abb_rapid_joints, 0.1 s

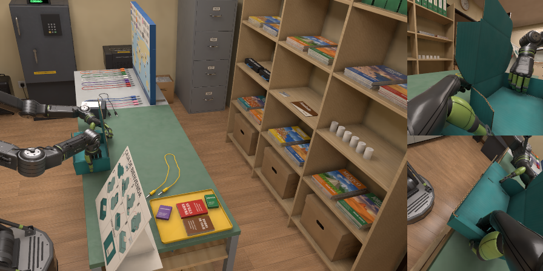R joints 78 34 -89 78 99 -66 -50, 517 -134 871, 1 -24 -97, 1 97 -24, 5, tips 16 42 122, 21 62 125, 4 63 123, -12 62 121, -27 62 109. L joints 41 28 -34 57 121 -58 -44, 581 117 888, -12 -80 -59, -78 44 -44, 96, tips 21 13 123, 21 -106 124, 4 -106 125, -12 -107 121, -28 -103 103. Torso joints 429. Base. Camera 480 -1515 1899, 35 78 -52, 93 -36 7
T_ROB_R: MoveAbsJ [77.8,33.6,-89.3,77.6,98.9,-65.8,-50.2], vmax, fine, tool0;
T_ROB_R: g_MoveTo 5.3;
T_ROB_R: Set_thumb [15.9,42.2,121.7];
T_ROB_R: Set_index [21.1,61.9,125.0];
T_ROB_R: Set_middle [3.7,63.0,123.2];
T_ROB_R: Set_ring [-12.2,61.7,121.2];
T_ROB_R: Set_little [-27.4,61.8,108.9];
T_ROB_L: MoveAbsJ [41.2,27.8,-34.2,56.6,120.5,-57.9,-43.9], vmax, fine, tool0;
T_ROB_L: g_MoveTo 96.0;
T_ROB_L: Set_thumb [20.7,13.1,122.8];
T_ROB_L: Set_index [20.8,-105.9,124.1];
T_ROB_L: Set_middle [3.9,-106.3,125.3];
T_ROB_L: Set_ring [-12.4,-106.9,121.3];
T_ROB_L: Set_little [-27.6,-103.2,102.8];
Set_torso [428.9];
Set_base [0.0,0.0,0.0];

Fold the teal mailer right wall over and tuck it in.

T_ROB_R: MoveAbsJ [77.8,33.8,-89.4,77.7,98.8,-66.0,-50.2], vmax, fine, tool0;
T_ROB_R: g_MoveTo 0.0;
T_ROB_R: Set_thumb [18.7,63.8,111.5];
T_ROB_R: Set_index [20.4,44.1,118.7];
T_ROB_R: Set_middle [3.8,59.7,122.0];
T_ROB_R: Set_ring [-11.7,57.0,119.5];
T_ROB_R: Set_little [-27.5,61.7,108.9];
T_ROB_L: MoveAbsJ [40.2,26.9,-33.3,55.1,120.9,-58.4,-48.0], vmax, fine, tool0;
T_ROB_L: Set_thumb [0.7,21.1,116.9];
T_ROB_L: Set_index [21.3,-108.1,123.1];
T_ROB_L: Set_middle [3.7,-105.8,125.1];
T_ROB_L: Set_ring [-12.3,-107.7,121.4];
T_ROB_L: Set_little [-27.9,-104.5,101.9];
Set_base [0.0,0.1,0.0];
